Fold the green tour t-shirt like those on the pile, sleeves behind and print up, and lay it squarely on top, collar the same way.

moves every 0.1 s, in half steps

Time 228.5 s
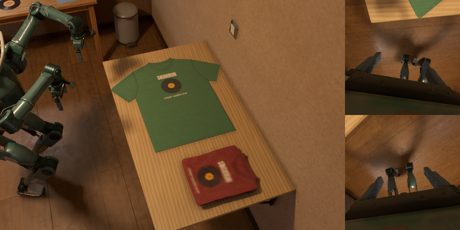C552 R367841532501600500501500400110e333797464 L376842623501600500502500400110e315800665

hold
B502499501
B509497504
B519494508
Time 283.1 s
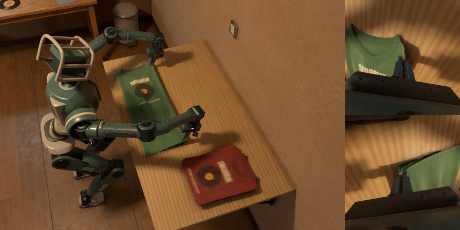C552 R527898514474596491410472468006e477834481 L475897660474596490590528533005e416834654

R516514506 L514514506
R509510504 L509510504
R507504502 L505506503500502500500
hold
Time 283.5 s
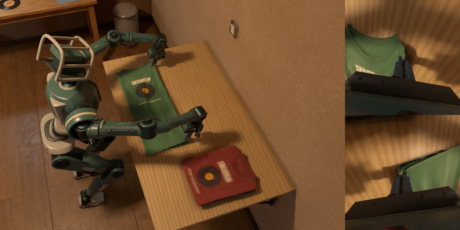C552 R529900515473596491410471468006e478836486 L477899660473596490590529533005e419837651

L502500501500500500500
hold
L500500500
hold
hold
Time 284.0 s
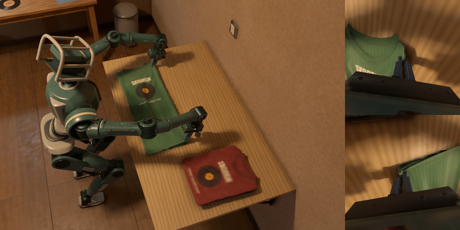C552 R529901515473596490410471468006e478837486 L478900660473596490590529532005e420837651

R502498499501500502515 L502498501500500500515
R504496501501500502530 L505496503500500500530
R505496503 L504496501
R502496501 L502496499
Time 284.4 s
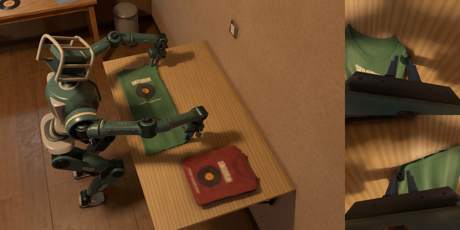C552 R530900515472596491410471468022e478837488 L478899661473596490590529532024e421837650

R500496500 L500494500
R500496500 L500494500
R500496500
R500498500
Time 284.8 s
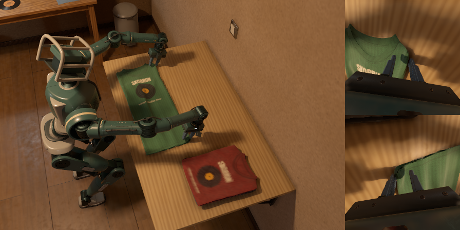C552 R530899516472596491410471468036e478837488 L478898661473596490590529532035e420836650

hold
hold
R500498500 L500498500
R500494500499500498500 L500494500500500500503
R500488500499498498500 L502488499
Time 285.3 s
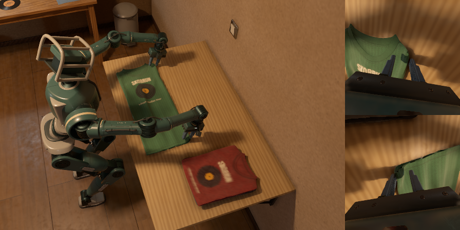C552 R530899516473596491410471468036e478836487 L478897661473596490590529532038e420836650

R500484500501498498504 L502484499501498498500
R501478502501498496500 L502478499503498495500
R501472502503498495503 L502472501503498495504
R501468502503498495500 L502468499502498493500
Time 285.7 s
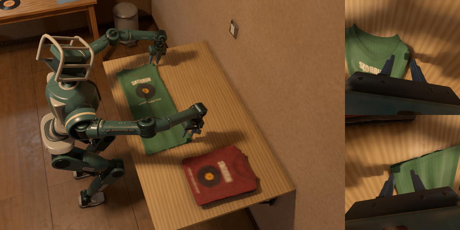C552 R530893516476597491410474466042e478833485 L479892661476597491590526534042e419833651

R502468501504498493504 L503468497502496493504
R501468504504494493500 L503468497504494493500
R500470506505488494505 L503470495504490493505
R497474511505480496500 L496472487504480493500
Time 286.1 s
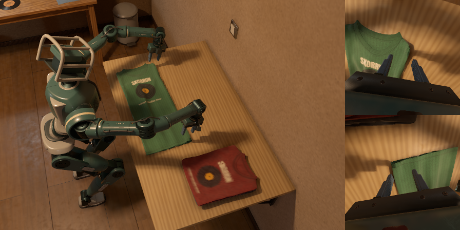C552 R530887517481598493411480459051e477829481 L479886660482598493589520540051e415829654

R494476516506474498504 L487476477505472490504
R490476524506470500500 L477478463505468490500e451466531
R487478533506468500504 L467478451505468490505
R483480540506468500500 L460478441506468492500
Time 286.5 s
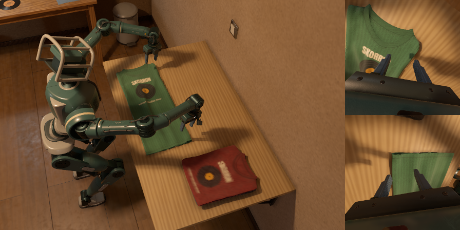C552 R528882522483598493422482440059e476826482 L474881651490599494579511560060e406822660

R480480545506468500505 L456478434504468491504
R479482550506468500500 L452482428504468491500
R478484554506468500504e498484523 L449484425504468493505
R477486557506468500500 L451484423506468492500
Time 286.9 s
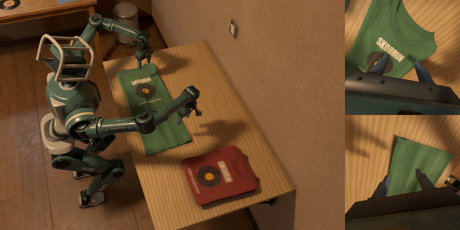C552 R524879532484598494436485425068e476824485 L465878638497600496566505575069e396818664

R479488556506470500505 L453486422506466492504
R477490557506470500500 L456490421504466493500
R477492557506468500503 L463494423504468493503e495472491
R477496557506468500500 L473496429504468493500e506470484
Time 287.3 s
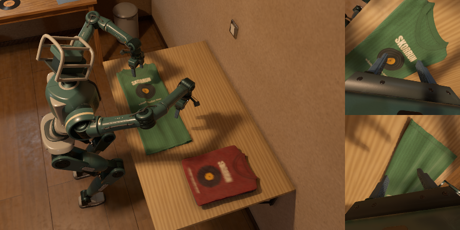C552 R519877543485599494455488412076e476823491 L456876622504600500547498588076e392812664

R478498554506470500500 L479496433502468493500e513472480
R480502552504470501500 L484500436500468494500
R478502552504468501500 L486502435499468496500
R478506554504468501500 L489504434497468497500
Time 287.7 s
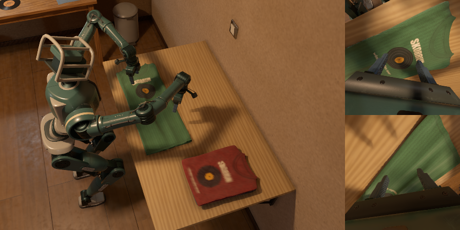C552 R514877556486599494479491403076e476823498 L452876606508600503522495598076e396807659

R478506554506470500500 L492504436497470497500
R477508557504470501500 L491508434497470497500
R475510559504470501500 L493510431497468497500
R476512561504470501500 L497512430497468497500e540476451
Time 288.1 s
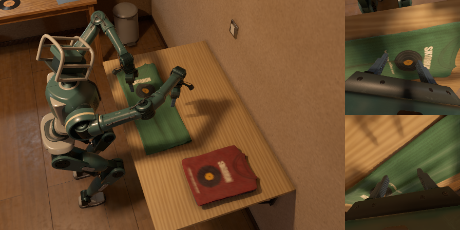C552 R509879568487599495501495400076e475825507 L451877592510599503499497600076e404803652

R475512559506470500500 L500512434497470497500e539476447
R475514557504470501500 L500514435497470497500
R478516554504472501500 L501514439497472497500
R480516552504476501500 L505514444497476497500
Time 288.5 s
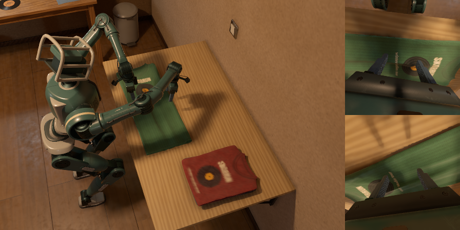C552 R504881579487599495520497402076e472827517 L451880581512599504480498598076e412799641

R484514544504480501500 L505514453499480496500
R485512535502484501500 L504512463499484498500
R489510526502488499500 L504510472498488499500
R493506519502492499500 L503506480498492499500
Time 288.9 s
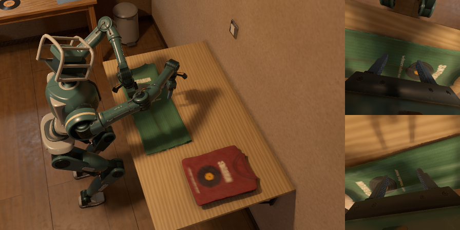C552 R501884586487599495532499405076e469830524 L452883572513599505468500595076e417798633

R497504511502494499500 L503504489499494498500
L503502495
hold
R500500500
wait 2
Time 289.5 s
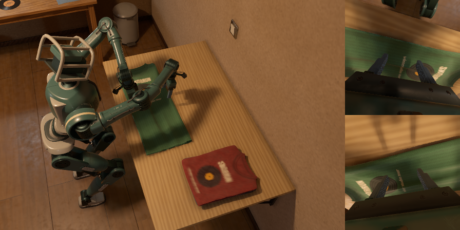C552 R500884588487599496534500406076e469830525 L452883571513599505466500594076e418798631

R500506500 L500506500501500502500
R500516500499500498500 L500514500499500502500
R500532500501500496500 L502530501499500504500
R500542500503500495500 L505540503497500505500
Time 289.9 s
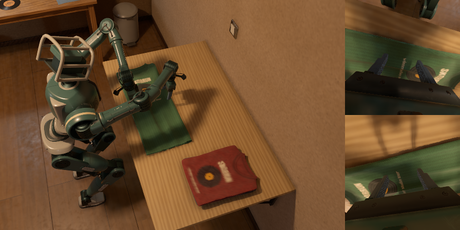C552 R500889588489599496534500406076e470831524 L453887571511599504466500594076e419800631

R500546500503500495500 L504546501498500507500
R502544499502500493500 L504544501498500507500
R502540499 L502540499
R502534499501500496500 L501534502499500502500
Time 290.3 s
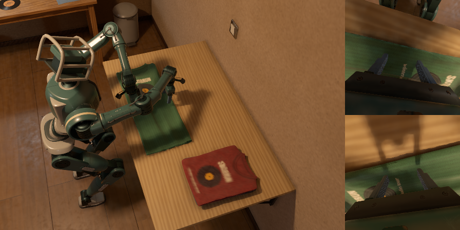C552 R500897588493600497534500406076e471835522 L453895571507600503466500594076e423806631

R500532500 L498530501
R501526502 L500526500
R500520500 L500522500
R500516500 L500518500
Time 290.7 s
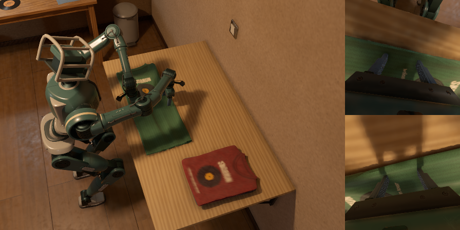C552 R501902588494600497534500406076e471838522 L453901571507600503466500594076e425809630

R500512500 L500510500
L500506500e501496496
R500502500
hold
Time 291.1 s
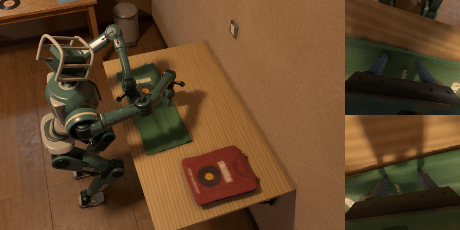C552 R501904588494600498534500406076e471838522 L453902571507600503466500594076e426809629

hold
R500502500
R500502500500500500490 L500504500500500500490
hold
hold
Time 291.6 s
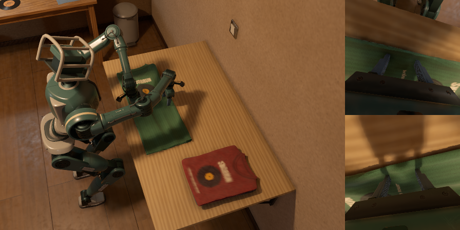C552 R500904588494600498534500406067e471838522 L453903571507600503466500594066e426809629

hold
R502502499500502500490 L498504501501500502490
R502502499500502500490 L498504501501500502490
hold
hold
